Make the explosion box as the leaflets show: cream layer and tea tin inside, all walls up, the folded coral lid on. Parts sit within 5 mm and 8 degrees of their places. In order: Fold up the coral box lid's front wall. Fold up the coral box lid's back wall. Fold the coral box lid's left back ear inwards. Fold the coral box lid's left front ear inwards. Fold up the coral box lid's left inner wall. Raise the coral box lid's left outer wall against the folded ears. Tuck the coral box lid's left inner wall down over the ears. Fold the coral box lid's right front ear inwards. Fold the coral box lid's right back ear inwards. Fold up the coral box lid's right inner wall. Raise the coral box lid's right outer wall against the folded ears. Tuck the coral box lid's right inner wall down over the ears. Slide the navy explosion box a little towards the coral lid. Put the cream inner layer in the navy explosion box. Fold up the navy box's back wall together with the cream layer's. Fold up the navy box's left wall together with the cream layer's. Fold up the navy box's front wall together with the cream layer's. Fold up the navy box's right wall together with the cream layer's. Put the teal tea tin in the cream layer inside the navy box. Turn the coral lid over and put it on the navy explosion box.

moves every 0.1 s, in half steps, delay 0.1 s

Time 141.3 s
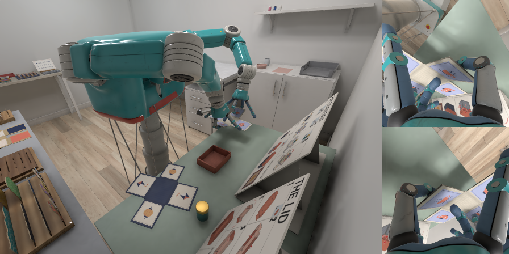C531 R533607430523594526562466570028t500479611i596500609m500521611r407500611e493519361 L554608455477594475563534570028t500521611i592500612m500479611r404500609e558522531

B500498483
B500498483
B500497483
L499496502 B500496483
B500495483
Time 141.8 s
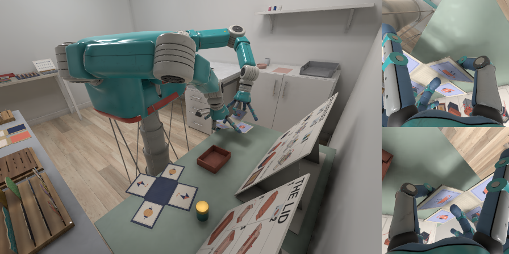C531 R532607426524594524567466566028t500479611i596500609m500521611r407500611e488519358 L555608449476594477568534566028t500521611i592500612m500479611r404500609e563522525

B500495483
B500494484
B500493486
B499492488
B499492489
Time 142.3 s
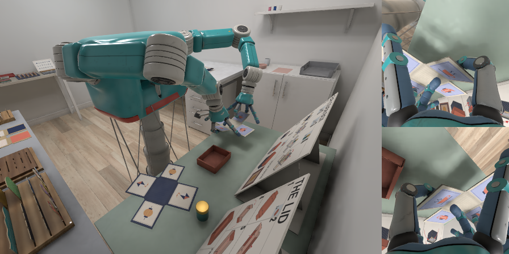C531 R531607421526594523570466562028t500479611i596500609m500521611r407500611e484519357 L555608443474594478571534562028t500521611i592500612m500479611r404500609e568522518

B499491490
B499491493
B499490495
hold
B499490493
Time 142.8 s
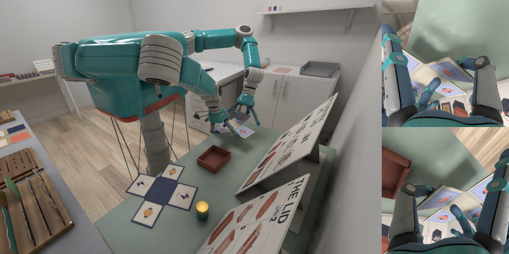C531 R530607419526594522572466560028t500479611i596500609m500521611r407500611e481519356 L555608440474594479573534560028t500521611i592500612m500479611r404500609e570522515

B499490483
B499489470
R498498499 L498498499 B499489458
B499487449
R500500497 L500498497 B500486441
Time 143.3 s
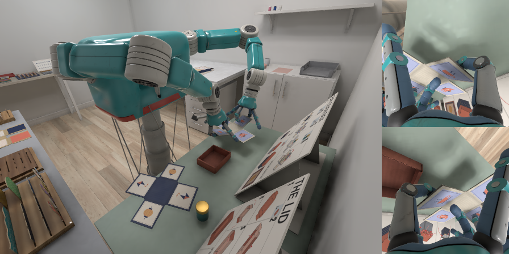C531 R527607411529594519578466552028t500479611i596500609m500521611r407500611e470519352 L554608429472594482579534552028t500521611i592500612m500479611r404500609e578522500

R498498499 B500484433
B500482431
L500498500 B500479429
B500477429
B501474431
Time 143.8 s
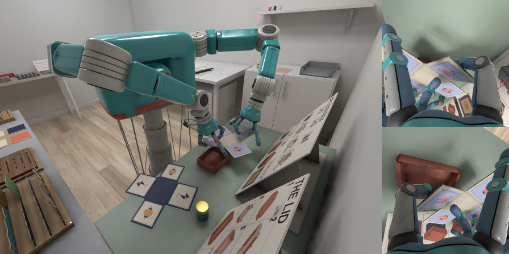C531 R516607391533594511589466530028t500479611i596500609m500521611r407500611e446519350 L547608402468594490589534529028t500521611i592500612m500479611r404500609e589522464

B502472431
B504470440
B505468451
B505466467
L502498504 B504464484
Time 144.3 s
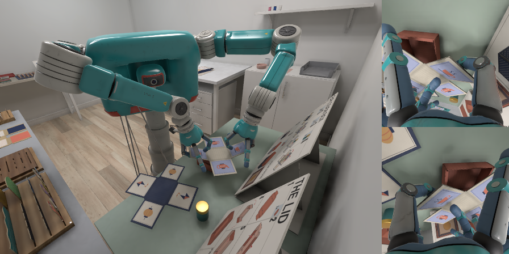C531 R502607376534594503594465507028t500479611i596500609m500521611r407500611e425519352 L534608378466594498594534507028t500521611i592500612m500479611r404500609e590522431

Le502492501 B503463490
hold
hold
hold
hold
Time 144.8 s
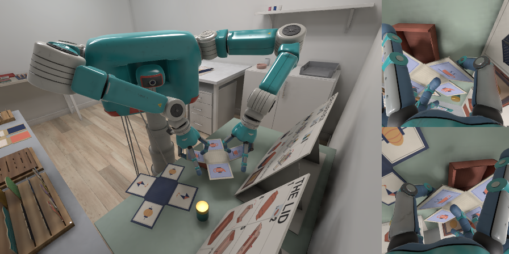C531 R501607375534594502594466506028t500479611i596500609m500521611r407500611e424519353 L534608377466594499594534505028t500521611i592500612m500479611r404500609e590521429

hold
hold
hold
B500500500
hold
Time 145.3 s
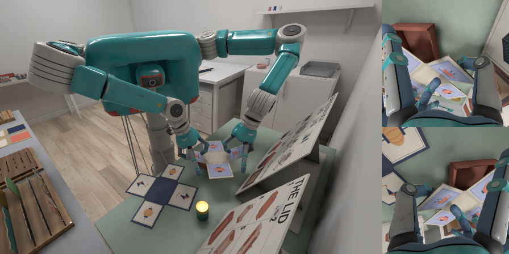C531 R501607374534594502594466505028t500479611i596500609m500521611r407500611e424519353 L534608377466594499594534505028t500521611i592500612m500479611r404500609e590521428

hold
R502496504 L503498505
R503498503500498500500 L505498504500498500500
hold
L497496503
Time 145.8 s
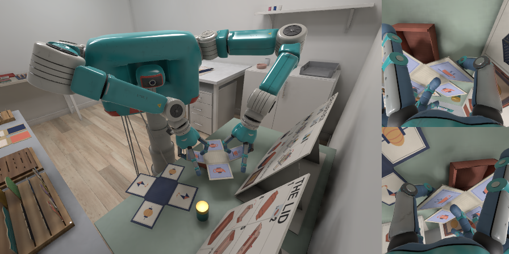C531 R501607375534594502594466506028t500479611i596500609m500521611r407500611e424519353 L534608377466594499594534505028t500521611i592500612m500479611r404500609e590521429

L497498500
R498498499500502500500 L497498497500502500500
L498498499
hold
L499496502
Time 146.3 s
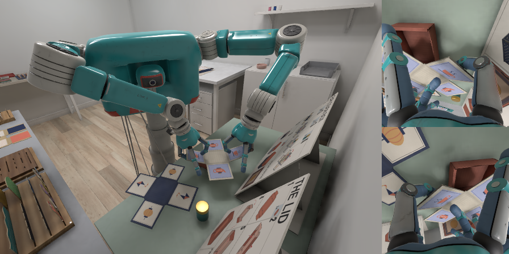C531 R501607374534594502594466505028t500479611i596500609m500521611r407500611e424519353 L534608377466594499594534505028t500521611i592500612m500479611r404500609e590521428

hold
hold
hold
hold
hold
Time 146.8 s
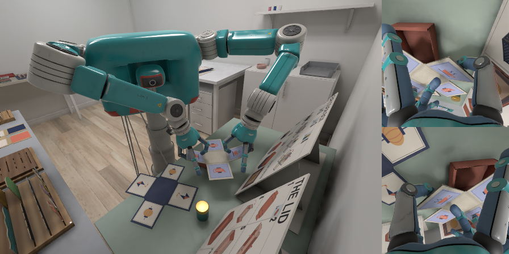C531 R501607374534594502594466506028t500479611i596500609m500521611r407500611e424519353 L534608377466594499594534505028t500521611i592500612m500479611r404500609e590521428

R486498488500490500500 L485498503500490500500
R471498476500480500500 L467498501500480500500
R457498464500472500500 L452498501500472500500
R451498459500466500500 L442498501500466500500
R451500456500462500500 L436498501499462502500
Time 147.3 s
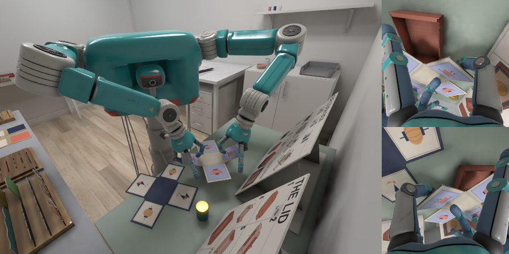C531 R494607368533594508592466521028t500479611i596500609m500521611r407500611e414520348 L526608377467594493592533520028t500521611i592500612m500479611r404500609e588522424

R451502456500462500500 L435500500499462502500
R452502457500462500500 L435502500500462500500
R454502459500462500500 L433504499500460500500
R457504458500462500500 L430504499500460500500e463534454
R458508460498462499500 L430508499500462500500e459538452
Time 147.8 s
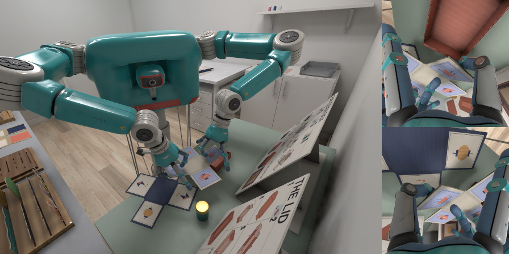C531 R481608356529594519579465551028t500479611i596500609m500521611r407500611e400526344 L508609376472594482579533551028t500521611i592500612m500479611r404500609e581528414

R460510461498462499500 L430510496500462500500
R461512462500462500500 L427512496499462502500
R463516463500462500500 L426516495499460502500
R463520463500462500500 L426520492500460500500
R463524466500462500500e502520501 L425524489500462500500
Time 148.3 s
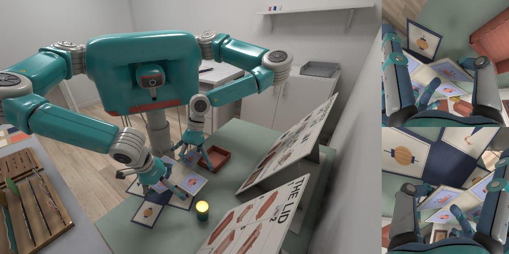C531 R470612346520594528555465576028t500479611i596500609m500521611r407500611e394533344 L488613374480594472556534576028t500521611i592500612m500479611r404500609e565543401

R466524469498464499500e503518503 L427526491500464500500e419552466
R472522474498468499500 L437524491500468500500e427542475
R477520481500476500500 L450520494500476500500e443532484
R489512491499486502500 L473510498499488502500
R498500499 L493502499499496502500
